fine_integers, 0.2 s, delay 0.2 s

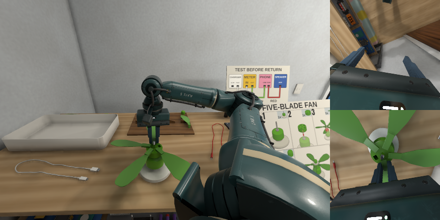R 348 -385 119, 1 1 -100, 74 67 1, 14. L 485 191 287, 0 0 -100, 0 100 0, 110. Base. Head -55 24. Camera 81 -76 427, 52 -75 -41, -82 -57 0
34754,-38515,11924,12702,28685,117,1390,48511,19149,28680,-6,31407,-8,11000,0,0,0,-9653,4236

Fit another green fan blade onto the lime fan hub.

35650,-36959,11720,3849,31171,114,0,48541,19130,28683,-6,31411,-1,11000,-1,21,-1,-9633,4239
